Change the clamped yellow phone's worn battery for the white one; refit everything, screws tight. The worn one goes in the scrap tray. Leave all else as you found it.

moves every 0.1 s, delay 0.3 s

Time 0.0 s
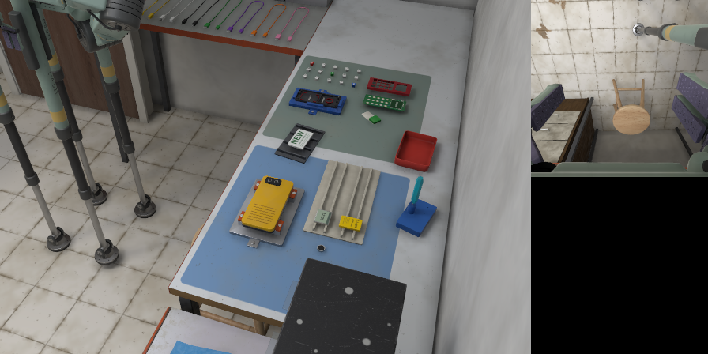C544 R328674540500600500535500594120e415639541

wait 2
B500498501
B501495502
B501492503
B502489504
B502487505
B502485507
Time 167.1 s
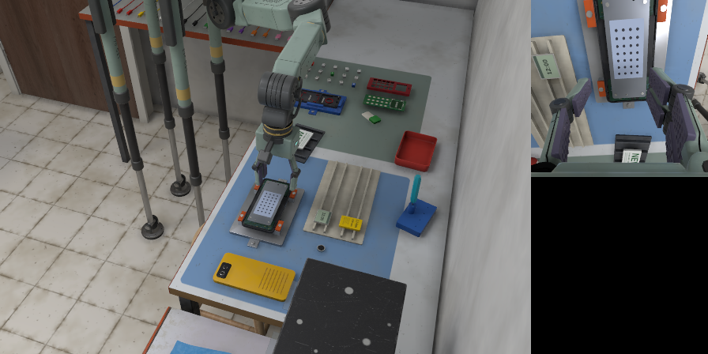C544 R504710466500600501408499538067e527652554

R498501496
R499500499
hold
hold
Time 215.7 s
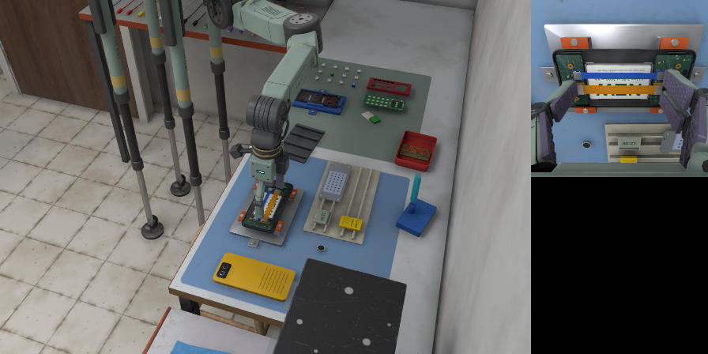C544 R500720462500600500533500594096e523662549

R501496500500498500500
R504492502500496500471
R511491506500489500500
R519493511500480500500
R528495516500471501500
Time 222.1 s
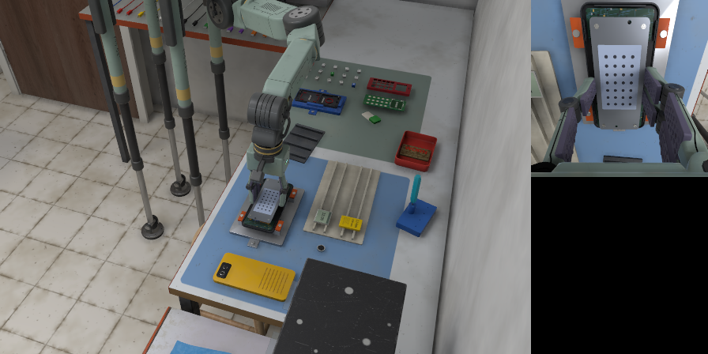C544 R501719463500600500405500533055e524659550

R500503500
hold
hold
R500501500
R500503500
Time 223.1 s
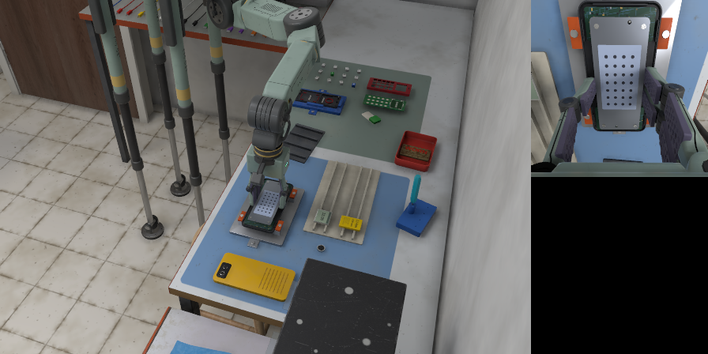C544 R501722463500600500405500533055e524660550

hold
hold
hold
R499501500
hold
hold
hold
R500501500500500500512
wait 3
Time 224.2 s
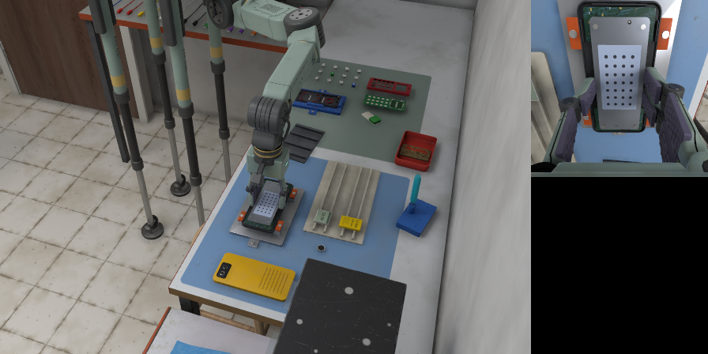C544 R501722463500600500405500533055e524660550

hold
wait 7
R500494500
R501488501
R503482506500501500500
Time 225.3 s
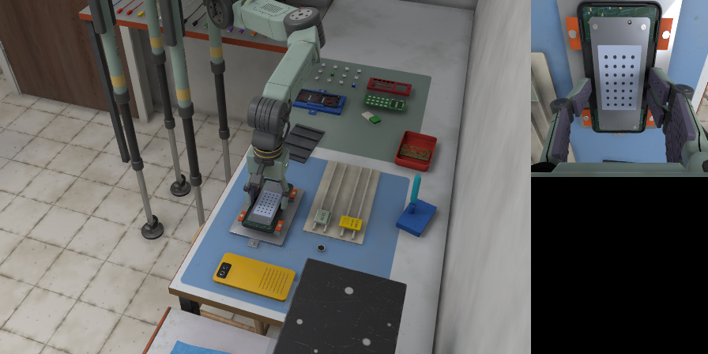C544 R501722463500600500405500533067e524660550

R506480515501502500540
R511479528501504500540
R516480539500505500540
R520483547500506500537
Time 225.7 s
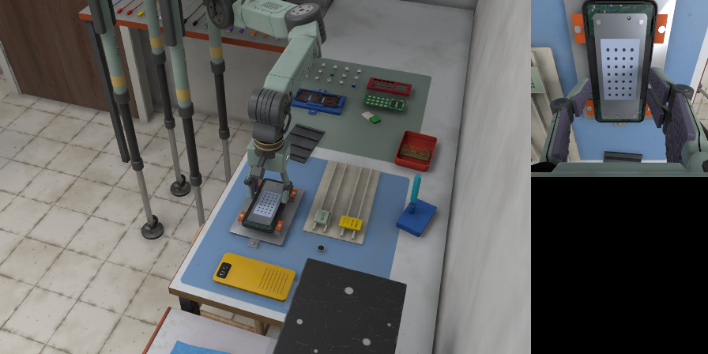C544 R501716465500600500406500534067e525657551

R520486549500506501500
R521488550501506501500e529485546
R520489550501507500500
R520489550501507500500
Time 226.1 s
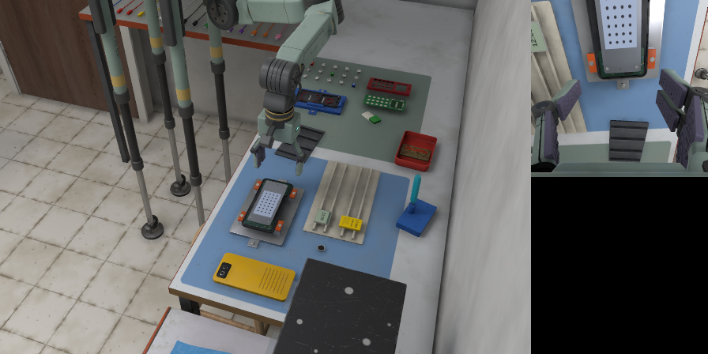C544 R509708484500600500409500542098e540649569

R520489550501507501500e525506546
R520489550501506501500e523511546
R521490550501506500500e518506549
R521489550501506500500
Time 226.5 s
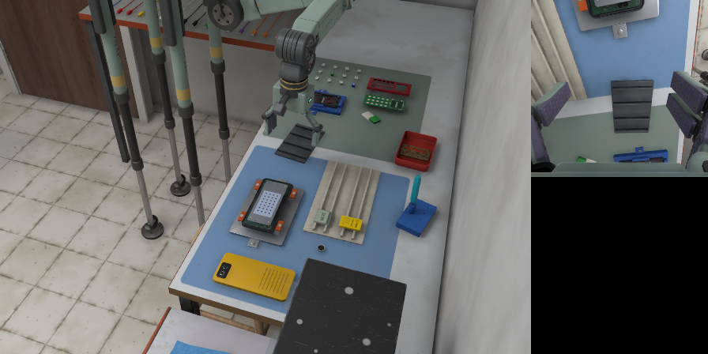C544 R518703505500600500414500550110e551646589

R521489550501507500500
R520489549501507500500
R520489550501506501500
R520489550501506501500e499499553
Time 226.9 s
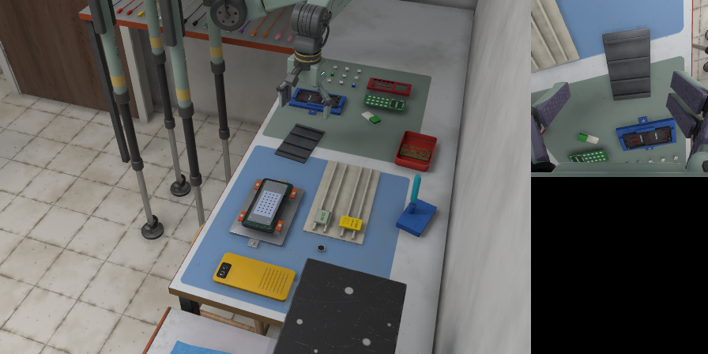C544 R526699524500600499418501557110e556647606

R521489551501506500500e495498555
R521489551501507500500e492501553
R520490549501507500500e491507550
R520490549501506500500e489509549
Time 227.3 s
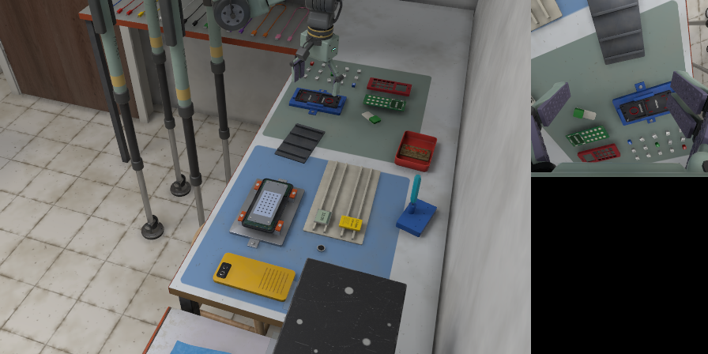C544 R534694545500600499424500565110e558648628

R519490546501506500500e485503545
R516491539501505501500e483497538
R512493530501504501500e481489531
R509495521500503500500e484490522
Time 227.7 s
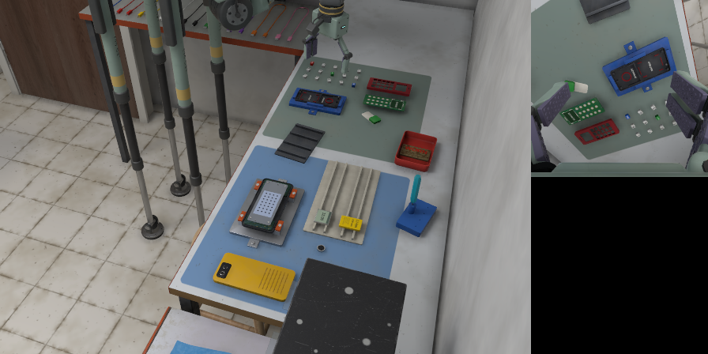C544 R544689568500600499431501572110e552650655

R505497512
R503499505
R501500502501500500500
hold
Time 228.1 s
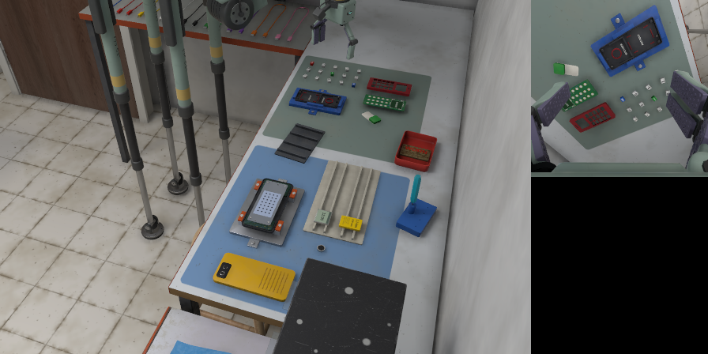C544 R547687577500600499434500575110e547647664

hold
B499499500
B492497500
B480493500
B466489500
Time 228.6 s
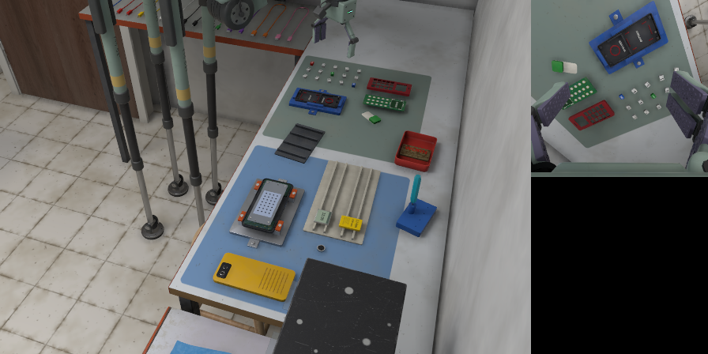C544 R548687578500600500434500575110e546647665

B454484500
B446481500
B442480500
B442480500
